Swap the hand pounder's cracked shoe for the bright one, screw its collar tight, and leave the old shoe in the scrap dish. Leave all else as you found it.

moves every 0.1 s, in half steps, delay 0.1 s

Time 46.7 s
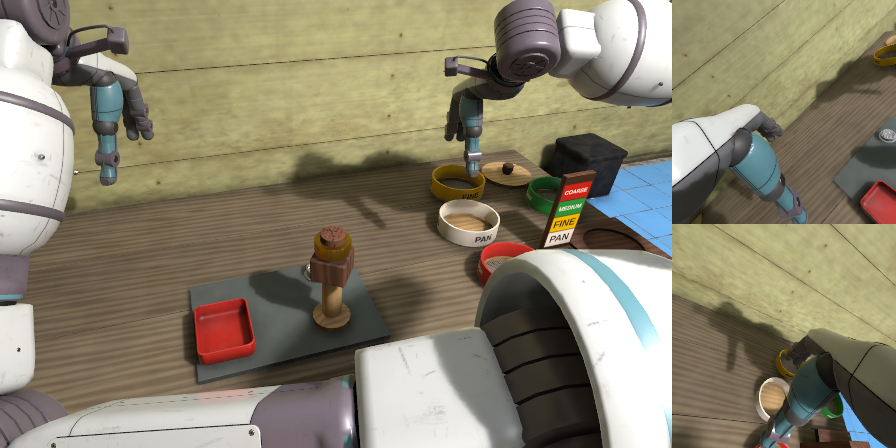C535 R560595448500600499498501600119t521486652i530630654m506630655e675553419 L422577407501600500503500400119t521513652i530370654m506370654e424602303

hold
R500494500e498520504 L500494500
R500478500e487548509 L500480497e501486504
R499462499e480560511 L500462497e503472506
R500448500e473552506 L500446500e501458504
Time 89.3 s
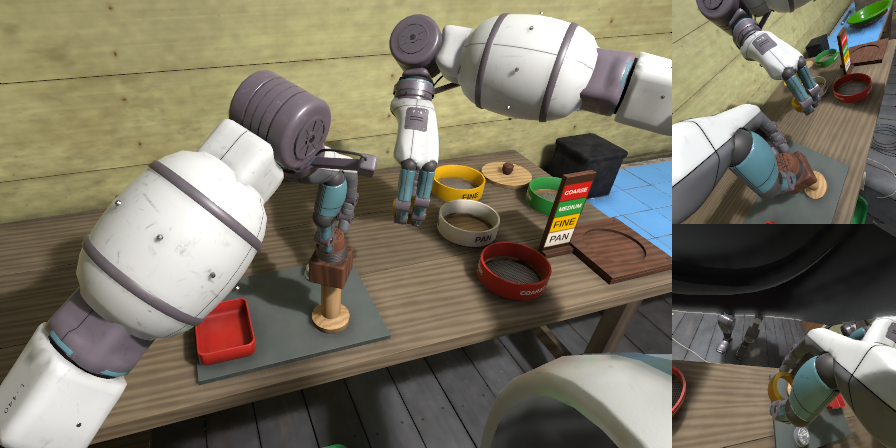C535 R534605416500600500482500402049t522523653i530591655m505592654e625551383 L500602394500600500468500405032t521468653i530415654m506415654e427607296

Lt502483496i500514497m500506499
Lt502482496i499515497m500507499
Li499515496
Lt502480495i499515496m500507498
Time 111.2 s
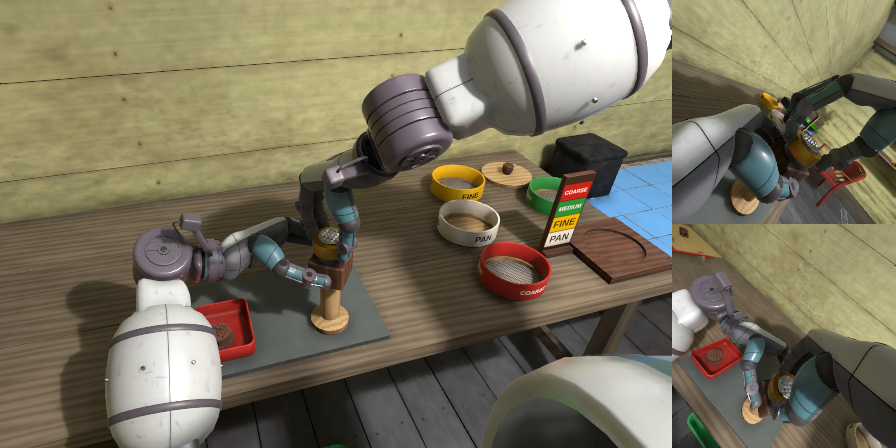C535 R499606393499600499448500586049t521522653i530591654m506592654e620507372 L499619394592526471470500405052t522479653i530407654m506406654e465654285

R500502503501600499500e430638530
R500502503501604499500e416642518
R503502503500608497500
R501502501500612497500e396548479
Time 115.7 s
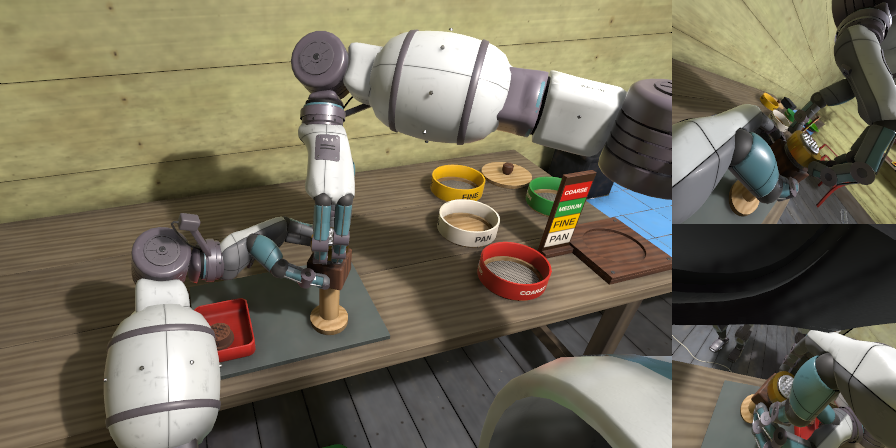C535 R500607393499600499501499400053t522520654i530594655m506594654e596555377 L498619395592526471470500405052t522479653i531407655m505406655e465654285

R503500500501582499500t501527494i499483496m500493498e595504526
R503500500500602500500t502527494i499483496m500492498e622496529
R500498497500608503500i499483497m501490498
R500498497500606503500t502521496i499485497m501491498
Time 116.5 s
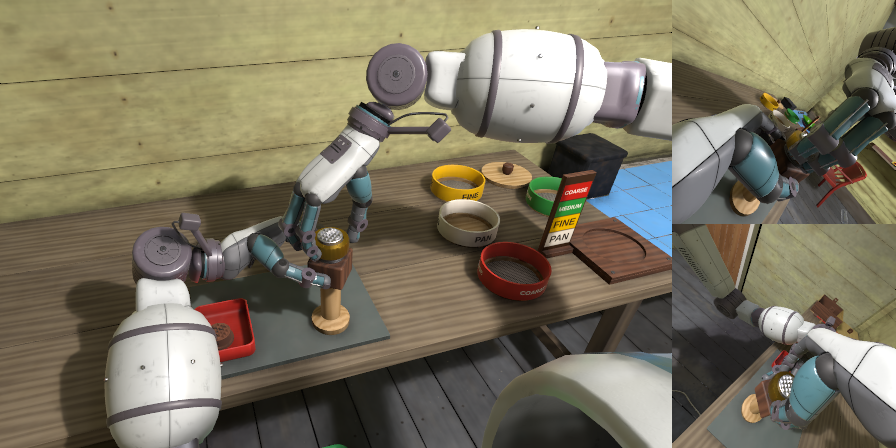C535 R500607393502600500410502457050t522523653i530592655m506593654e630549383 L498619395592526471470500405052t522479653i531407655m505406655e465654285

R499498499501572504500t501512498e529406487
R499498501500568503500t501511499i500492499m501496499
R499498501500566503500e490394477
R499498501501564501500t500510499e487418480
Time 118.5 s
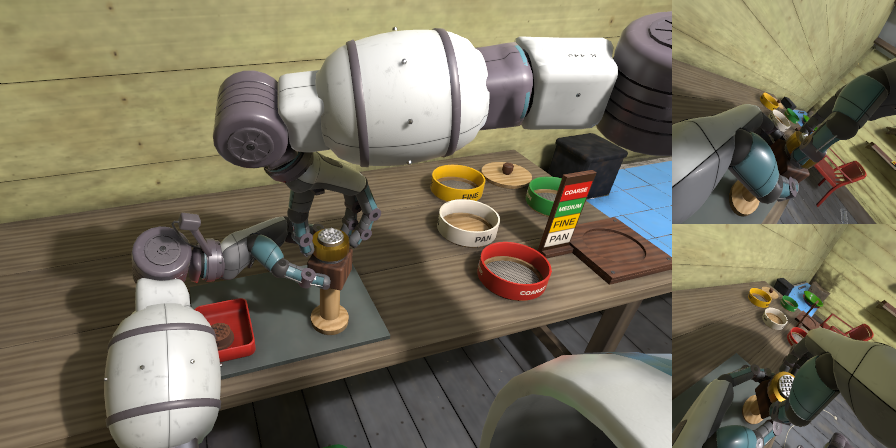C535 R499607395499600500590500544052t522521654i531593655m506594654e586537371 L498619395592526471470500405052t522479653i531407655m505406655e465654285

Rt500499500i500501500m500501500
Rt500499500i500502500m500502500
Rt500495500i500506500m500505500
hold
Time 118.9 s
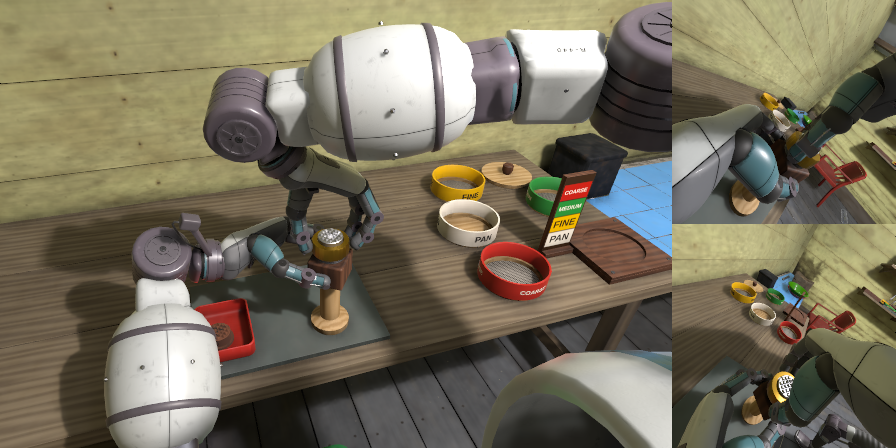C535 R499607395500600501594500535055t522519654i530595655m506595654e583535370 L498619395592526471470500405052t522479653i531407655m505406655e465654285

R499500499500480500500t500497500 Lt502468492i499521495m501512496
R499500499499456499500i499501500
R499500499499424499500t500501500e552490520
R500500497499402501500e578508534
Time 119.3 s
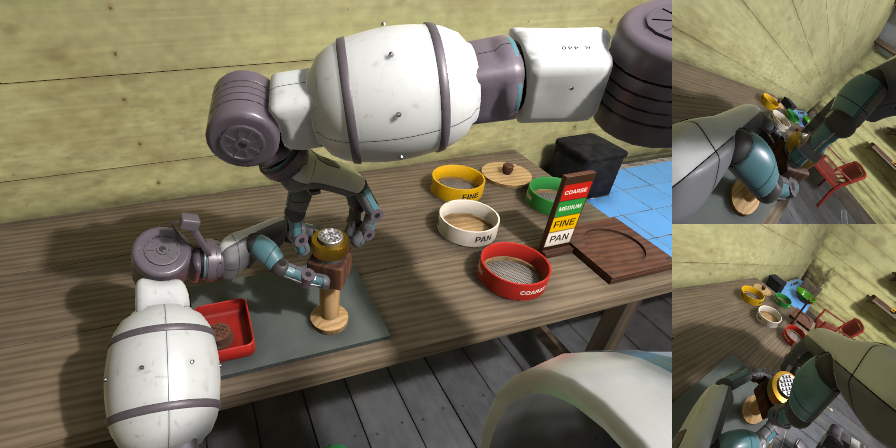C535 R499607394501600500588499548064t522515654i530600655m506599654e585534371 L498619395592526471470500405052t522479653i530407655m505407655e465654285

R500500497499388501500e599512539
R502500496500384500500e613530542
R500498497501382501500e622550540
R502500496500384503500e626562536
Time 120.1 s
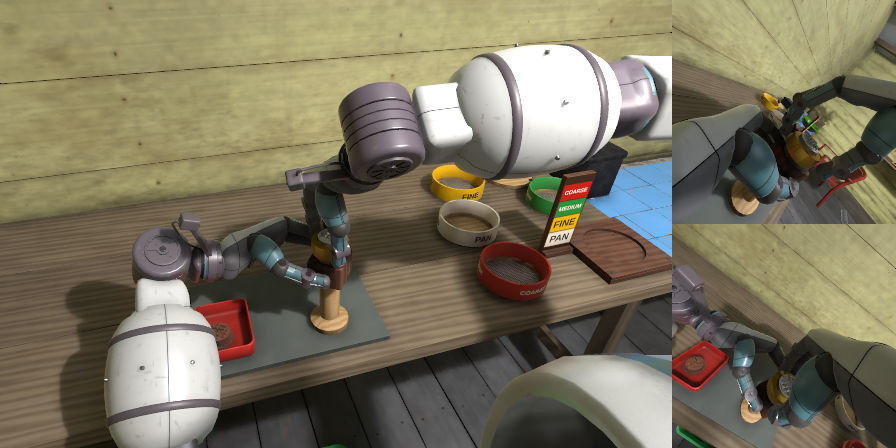C535 R499607393502600500455500590063t522516654i530600655m506600654e625545383 L498619395592526471470500405052t521479653i530408655m505407654e465654285

R503500500497406503500e560440494
R503498500498422504500e534426490 Le501496499
R501494501498432504500e519450491
R503502503496434501500
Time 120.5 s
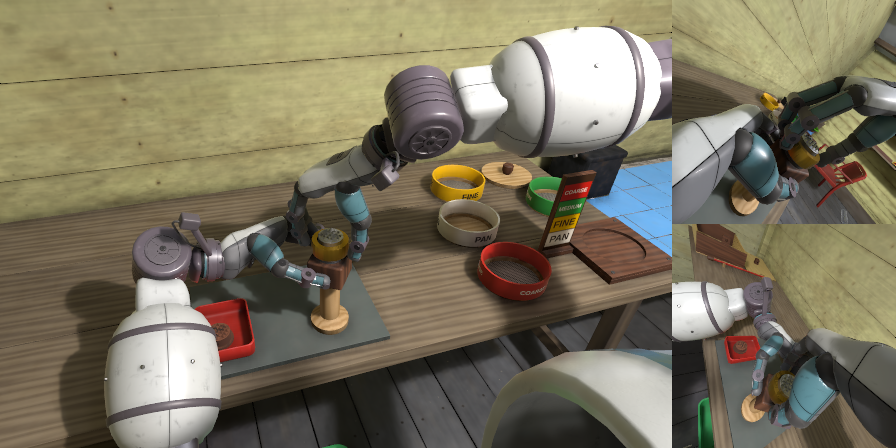C535 R499607393501600502410500543063t522516654i530600655m506600654e636536382 L498619395592526471470500405052t521479653i530408655m505406654e465653285

R501500504496434501500
R503500503496432501500e498572510
R501500501497432500500
R500498500499428499500
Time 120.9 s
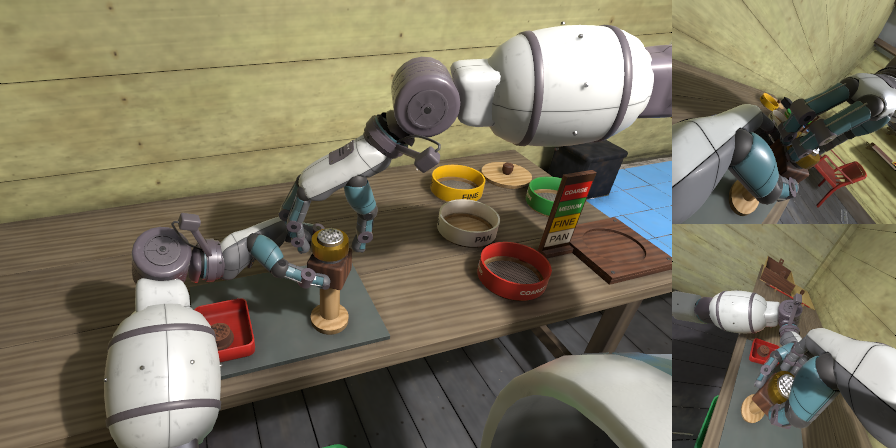C535 R500607393500600501400500498063t522516654i530600655m506600654e638542383 L498619395592526471470500405052t521479653i530408655m506406654e465654285

R500502500499420499500
R501502501499414499500e431558499
R501502501499404499500
R501500501499396499500t500501500i500498500m500499500e386518489
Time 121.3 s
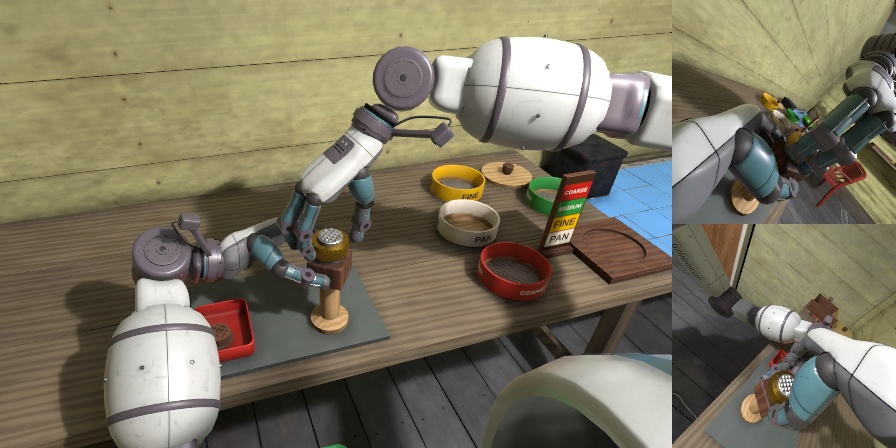C535 R500607393500600501415500447063t522516654i530600655m506600654e629556384 L498619395592526471470500405052t521479653i530408655m505406654e465654285

R499500501499388496500t500505500i500495500m500495500
R499498501500388494500e358488471
R497498500500404494500t500505500i500494500m500495500e378468469
R499498499499430496500t500504499m500496500e415458473
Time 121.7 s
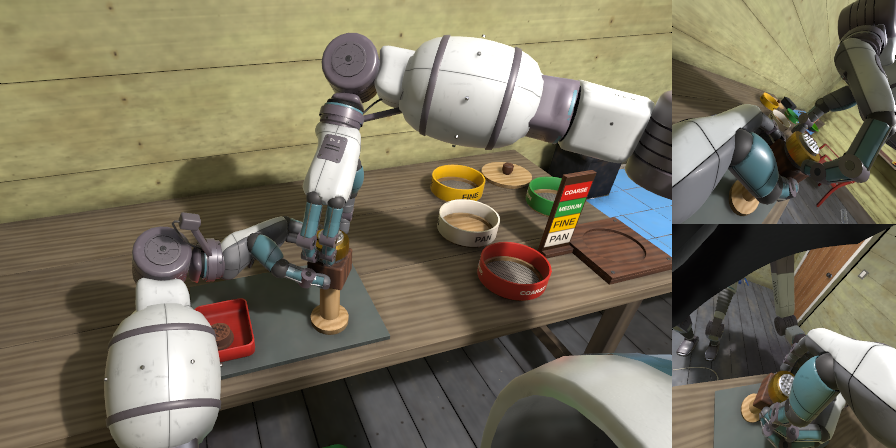C535 R501607394498600500474500404056t522520654i530596655m506596654e606559380 L498619395592526471470500405052t521479653i530407655m505406654e465654285

R500498500500480497500t500506499i500495499m500498500
R503500500500528497500t500518497i500488498m500495499
R503500500501572499500t501528494i500482496m500492498e580504524
R503500500500598500500t502525495i500484497
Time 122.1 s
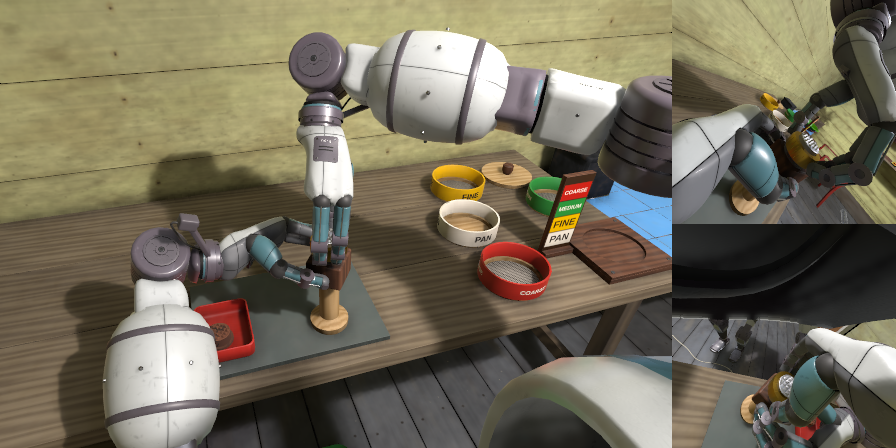C535 R500607393500600500494500400051t521522653i530593655m506594655e598555378 L498619395592526471470500405052t521479653i530408655m505406654e465654285

R500498497500610500500m500491498
R500498497500610503500t502519496i499486497m500492498
R499498499500604503500t502516498i499488498m500493499e617474511
R499498499500596503500t502514498i499490498m500494499
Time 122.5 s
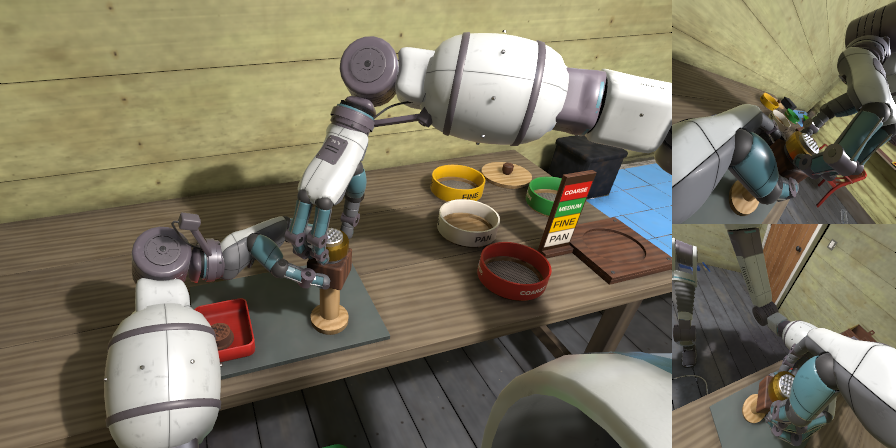C535 R500607393501600501431501427049t521523653i530592655m506593654e620555383 L498619395592526471470500405052t521479653i530407655m505406654e465654285

R499498499500588503500t502513498i500491499e575432499
R499498499500580503500t501512498i500492499m501496499
R500498500500572503500t501511498i500493499e533410489 Le500500500
R500498500500566503500t501510499 Lt503468493i499522495
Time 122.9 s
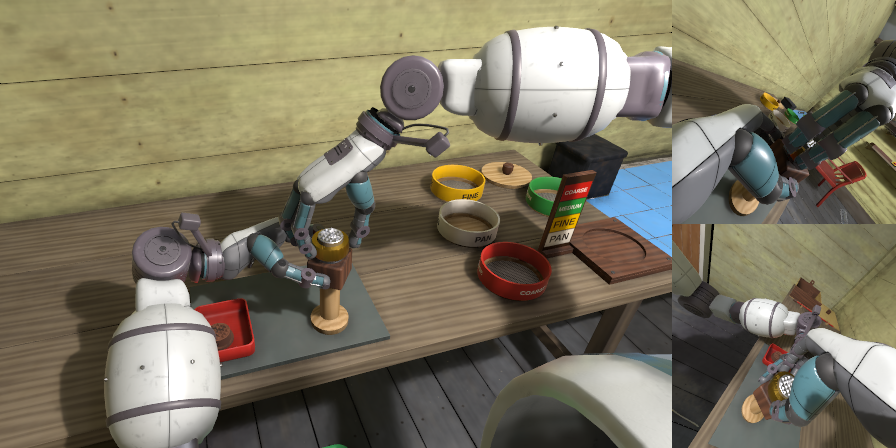C535 R500607393501600500401501486050t522522653i530592655m506593654e636539382 L498619395592526471470500405052t521479653i530407655m505406654e465654285

R500498500501564501500m500496499
R500498500501564501500t501511499i499492499m500495499
R499498499501564501500t501512498e484442485
R499500501500562500500e490494498
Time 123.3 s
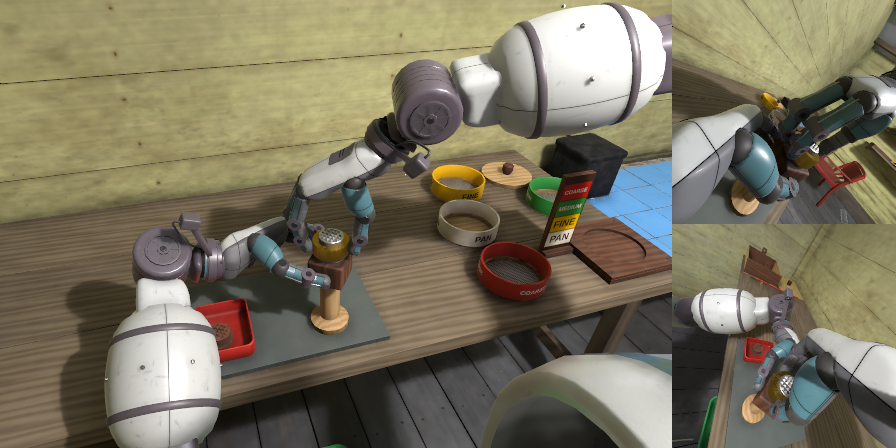C535 R499607393500600500403500524050t522522653i530593655m506594654e635525380 L498619395592526471470500405052t521479653i530407655m505406654e465654285

R499500501500570500500t501511498e488542511
R500500503500582500500e475576517
R497498503501594501500e453570514
R497500503501604499500
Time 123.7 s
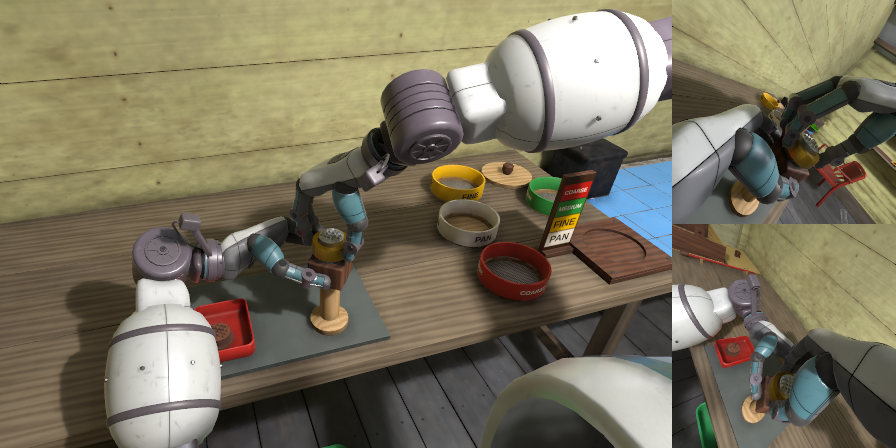C535 R499607393500600499425501566050t522523653i530593655m506594654e633530381 L498619395592526471470500405052t522479653i530407655m505407654e465655285

R497500503501612499500
R497498503501616499500e383492483
R499500501501618499500e378494477
R500500503502618496500
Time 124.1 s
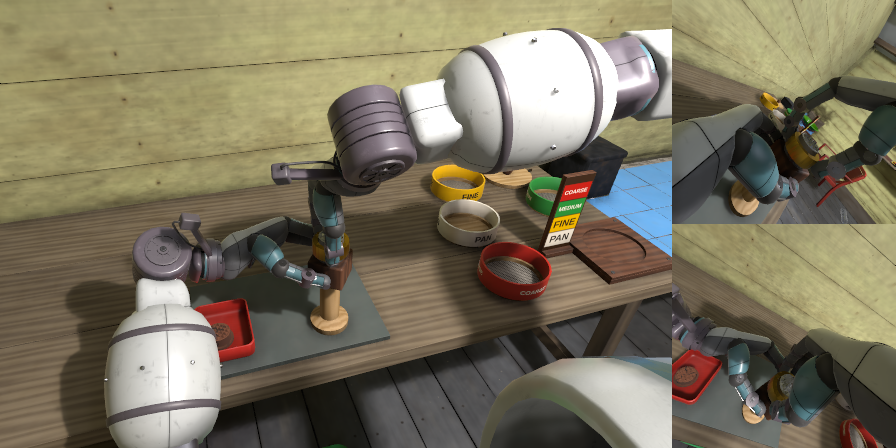C535 R499608393499600499490501599050t523522653i530593655m506593654e616535380 L498619395592526471470500405052t522479653i530407655m505407654e465655285

R500500503502618496500e385524473
R501500501500618497500
R501500501500612497500t500509499i500494499m500497499e405514468
R503500500500594497500t500503500i500498500m500499500e425482466 Le499502501
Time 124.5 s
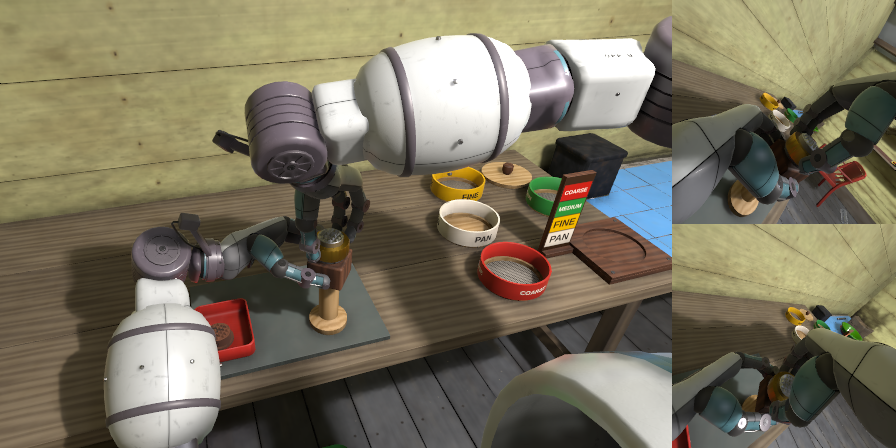C535 R499608394499600500565501576050t522522653i530592655m506593654e595539376 L498619395592526471470500405052t522479653i530408655m505407654e465654285

R501498499500568497500t500499500i500501500m500501500e445468470
R501498499501536499500
Rt500499500i500501500m500501500
Ri500501500m500501500
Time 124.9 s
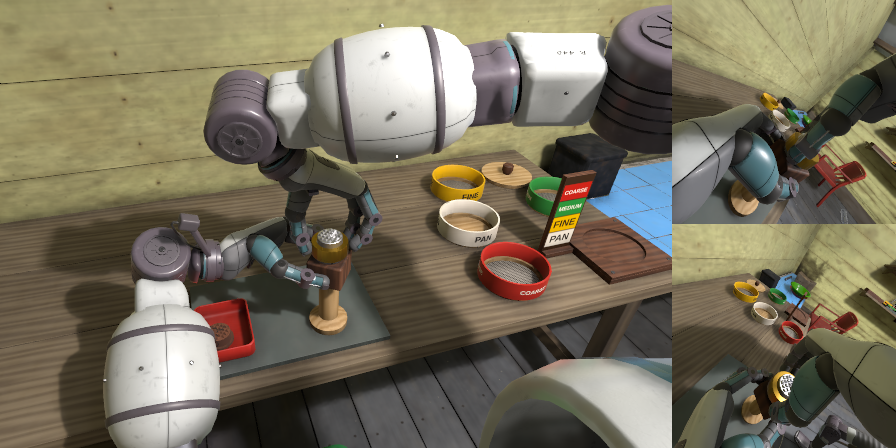C535 R499608394500600500594500535053t522520653i530594655m506594654e583536370 L498619394592526471470500405052t522479653i530408655m505407654e465655285

Rt500497500i500504500m500504500
R500500500t500495500i500507500m500505500
R500500500499490499500i500505500
R500500500499470499500t499498500e514482503
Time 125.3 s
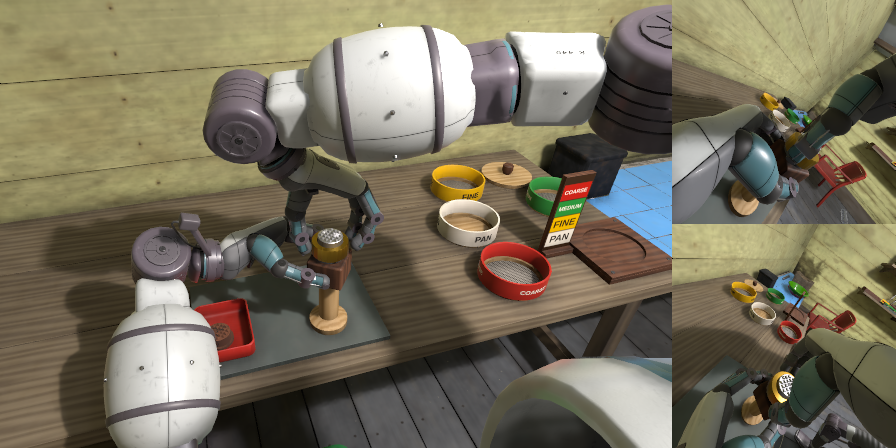C535 R499607394500600501594500535060t522518653i530597655m506598654e583536370 L498619395592526471470500405052t522479653i530408655m505407654e465655285

R499500499500440500500t499500500e539488516
R500498497500412500500e566492527
R500502497499392501500e591516539
R501500499500384500500e606520541
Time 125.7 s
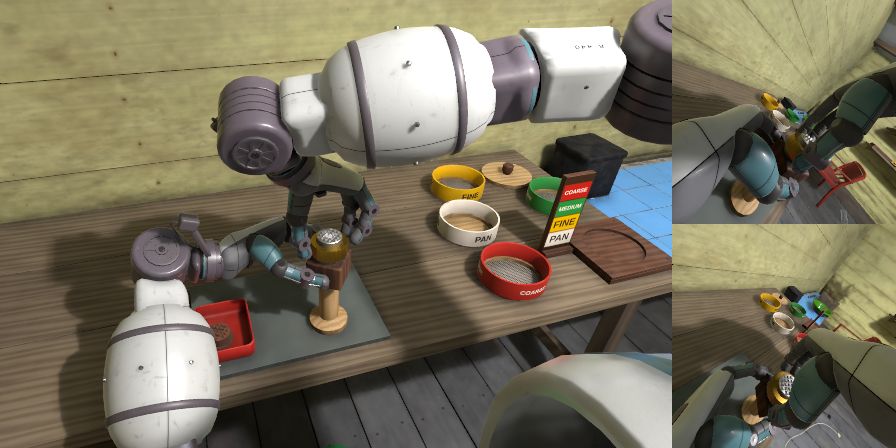C535 R499607394501600500575500567064t521516653i530600655m506600654e590534373 L498619395592526471470500405052t521479653i530408655m505407654e465654285

R500500497500384500500e616536540 Le501498499
R502498496500384503500e622556537
R503500494499384501500
R504500499500384503500
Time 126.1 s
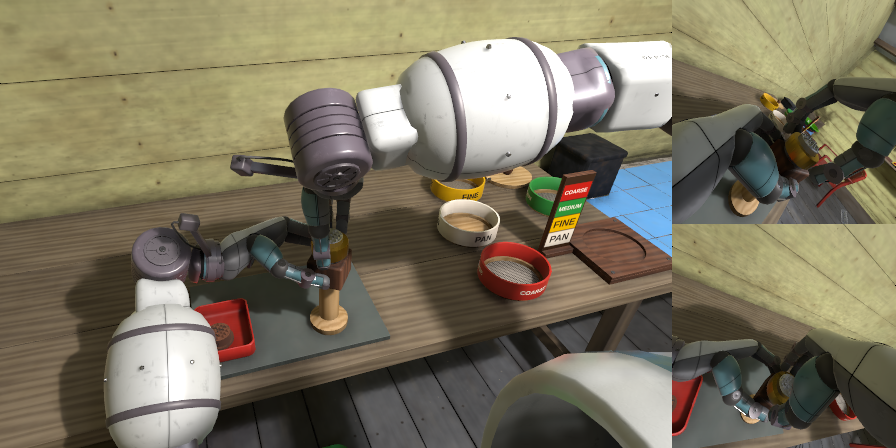C535 R498608393501600500504500600064t521516653i530600655m506600654e611541380 L498619395592526471470500405052t521479653i530408655m505407654e465654285

R503500497500386503500
R503500497497392503500e596510506
R504498499497398503500e571456497
R503498500497412503500e546428493
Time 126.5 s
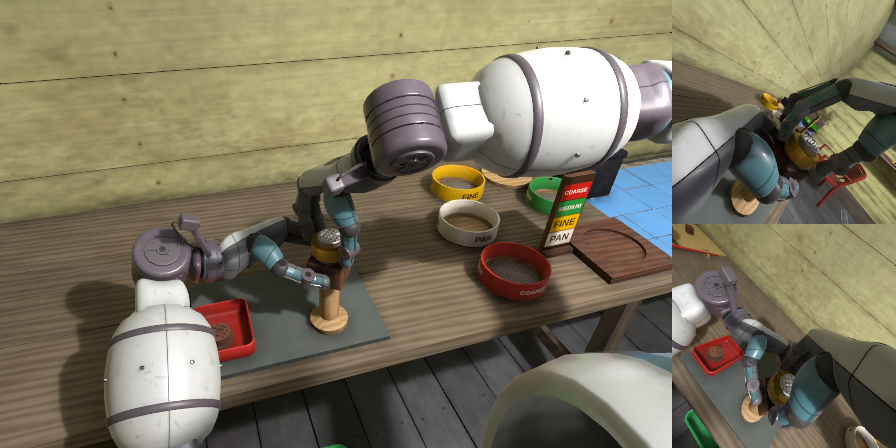C535 R499608393502600501433501574064t521516653i530600655m506600654e631546383 L498619395592526471470500405052t521479653i530408655m505407654e465654285

R501496501498426504500e524432491 Le500500500
R501498501497434503500e514480498 Le499504501
R503498503499434501500
R503500503497432500500
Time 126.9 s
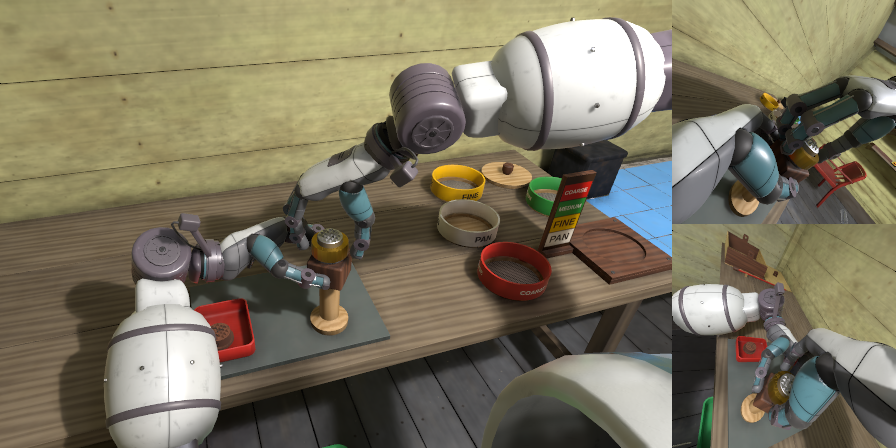C535 R499607392501600501404500527064t521516653i530600655m506600654e637534382 L498619394592526471470500405052t521479653i530408655m505407654e465654285

R503500503497432500500
R501500501497430500500e474578508
R500500500497424500500
R500500500499418499500e438560500
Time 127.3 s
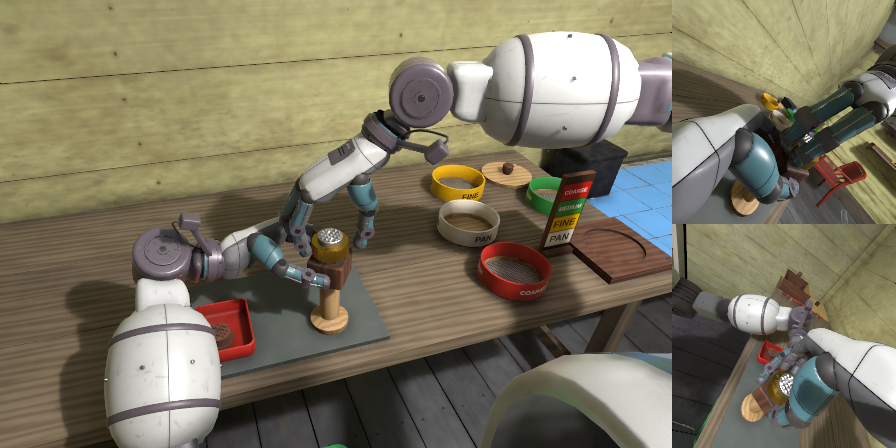C535 R500607393500600501402500480064t521516653i530600655m506600654e636548384 L498619395592526471470500405052t521479653i530408655m505407654e465654285

R501500501499410499500
R501500501500400497500e396528490
R500502500499392496500t500504500i500497500m500497500
R499500501499386496500t500505500i500495500m500495500e361494474
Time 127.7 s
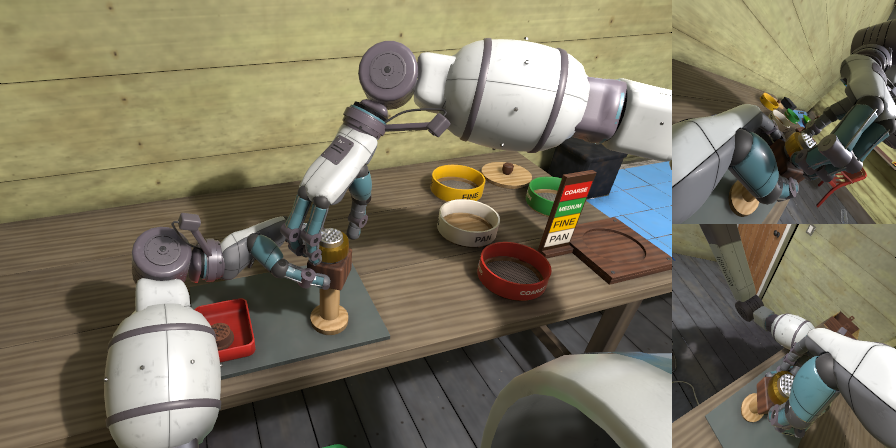C535 R501608393499600501432500427064t521516653i530600655m506600654e622559383 L498619395592526471470500405052t521479653i530408655m505407654e465654285

R497500500499394496500t500505500i500495500m500495500e368478470
R499498501500414497500t500504500i500494500m500495500e392458472
R500498500502454496500t500504500
R501498501502504496500i500497499m500499499
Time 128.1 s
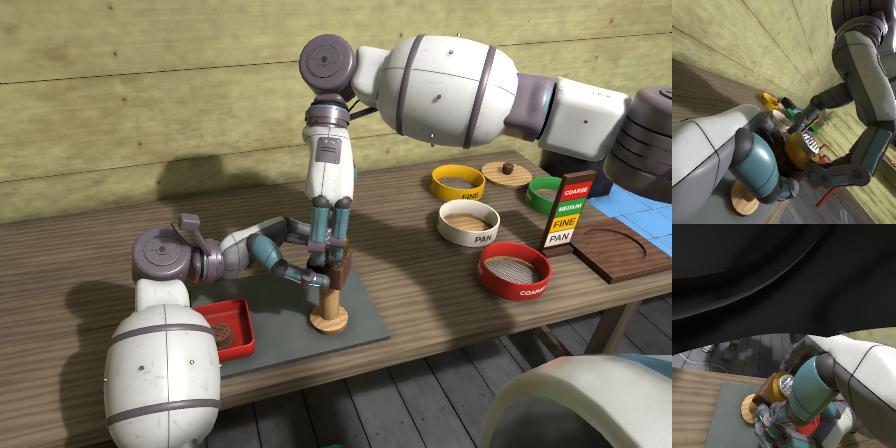C535 R500608393498600499496499400054t521520653i530594655m506595654e598556378 L498619395592526471470500405052t522479653i530408655m505407654e465654285

R503500500502552496500t501515498i500490498m500496499e553498516
R503500500501588499500t502526495i500483497m500492498
R501498499500606500500t502526494i499483497m500491498
R501498499500610503500i499483497m500489498
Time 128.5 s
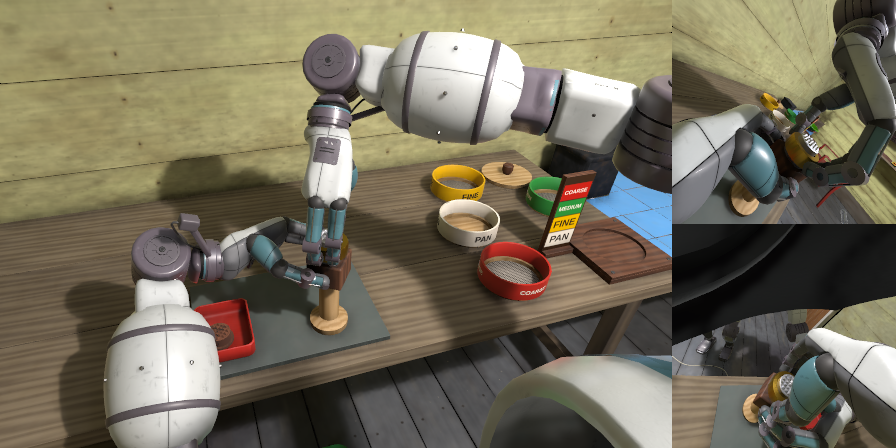C535 R500608393501600501472501404050t521523653i530592655m506594654e605555380 L498619395592526471470500405052t521479653i530408655m505407654e465654285

R500498497498608504500t502520496i499486497m500491498e624484516
R500498497501600504500t502516497i499487498m500492499
R499498499500592503500t502514498i499489498m500494499e583440502
R499498499500582503500t502512498i499491498
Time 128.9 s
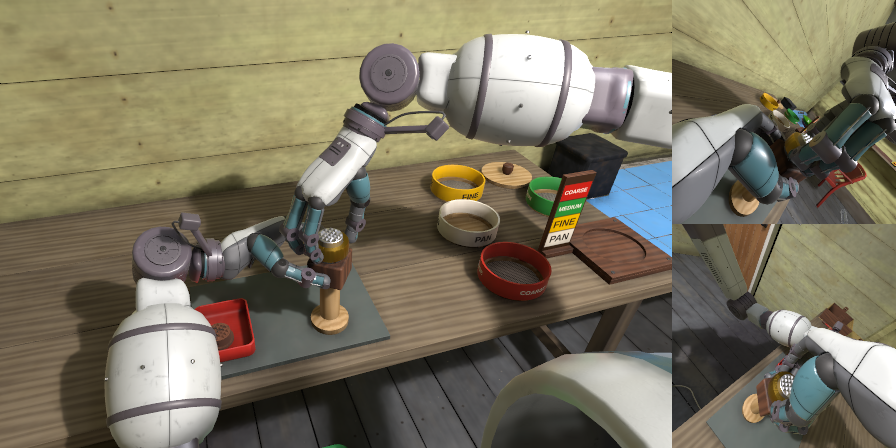C535 R500608393501600500415501447050t521523653i530592655m505593654e628552383 L498619395592526471470500405052t521479653i530407655m505407654e465654285

R499498499500574503500i500492499m501495499
R500498500500568503500t501511499e523406487
R500498500500566503500i500492499
R500498500501566501500t500510499
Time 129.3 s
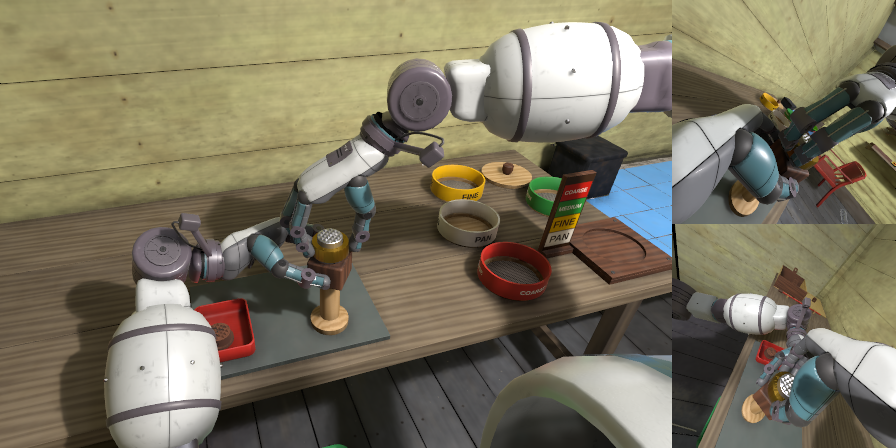C535 R499608393501600500400501497050t522522653i530592655m506593654e636537382 L498619395592526471470500405052t521479653i530408655m505407654e465654285

R500500500501564501500e485424481
R500500500501562501500i499493499m500496499e488472492
R499500501500564500500t501510499e491520505
R500500503500576500500t501509499e485566516
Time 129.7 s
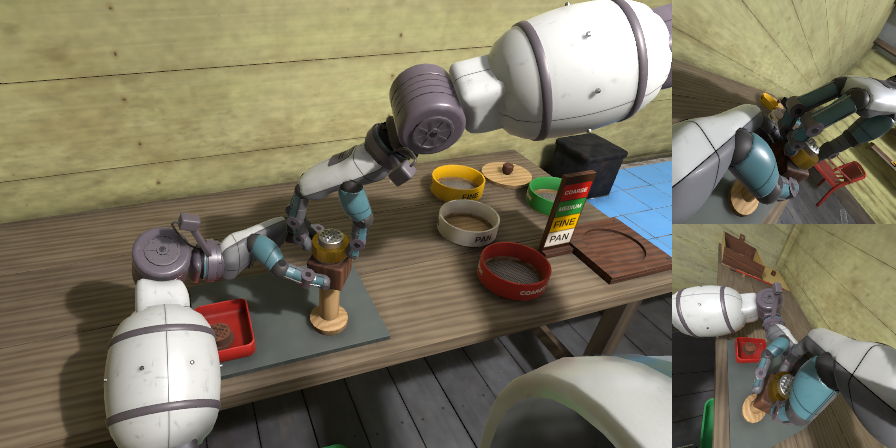C535 R499608392500600500408500539051t521522653i530592655m506593654e634522379 L498619394592526471470500405052t522479653i530408655m505407654e465654285

R498500504503588500500e471584519
R497500503503600500500
R497500503501610499500
R496500501501616499500e389492486
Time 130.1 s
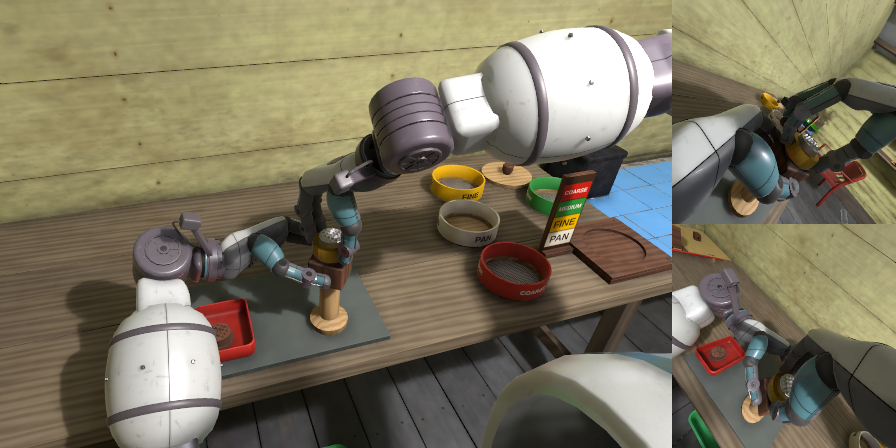C535 R499608393499600499444500583051t522522653i530592655m506593654e629535382 L499619395592526471470500405052t522479653i530408655m505407654e465654285

R497500503501618499500t501510498m500495499e380494480
R500500503503618497500
R501500504503618497500e382520473
R501500501501618499500t500512499i500492499e389530472
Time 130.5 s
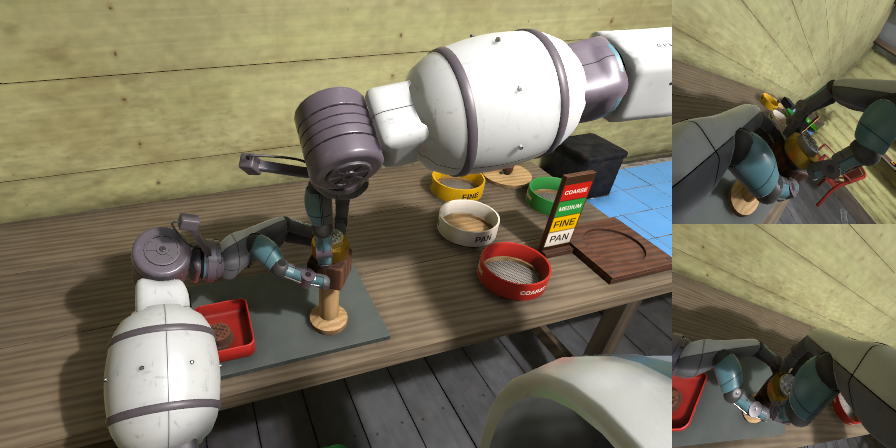C535 R499608394499600499520501598051t522522653i530592655m506593654e607535379 L498619395592526471470500405052t522479653i530408655m505407654e465654285

R501500501500618497500t500513498e399528468 Lt501468493e501500499
R501498501500604497500t500506499i500496499m500498499e413502468
R503500500500582497500t501500500i499500500m500501500e432478468 Le501502501
R501498499500552497500t501499500i500501500e461472476
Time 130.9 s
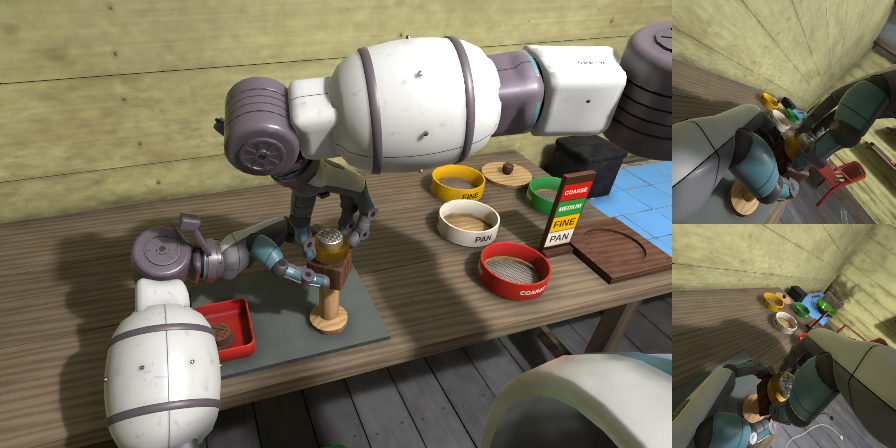C535 R499608394499600500583501555051t521522653i530592655m506593654e588540373 L498619395592526471470500405052t521479653i530408655m505407654e465654285

Ri500501500m500501500
Rt500499500i500501500m500501500
R501500501t500499500i500502500m500502500
Rt500495500i500506500m500505500
